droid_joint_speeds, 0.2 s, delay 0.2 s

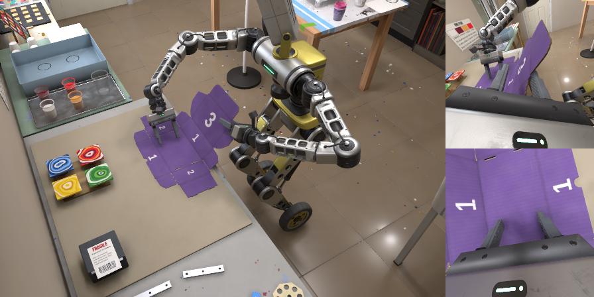R joints 94 24 -113 63 -42 55 -70, 561 -56 26, -1 58 -82, 100 1 0, 70. L joints 83 78 -99 129 -13 25 -125, 360 96 158, 20 -96 -18, -85 -8 -52, 45. Torso joints 314. Base. Camera 910 1088 1196, -33 -61 -72, -88 47 0

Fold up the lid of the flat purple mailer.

[0.00, 0.00, 0.00, -0.01, 0.00, 0.00, 0.00, 0.36, 0.15, -0.46, -0.12, -0.79, 0.00, 0.48, 0.71, 0.80, 0.000, 0.000, 0.000, 0.00]
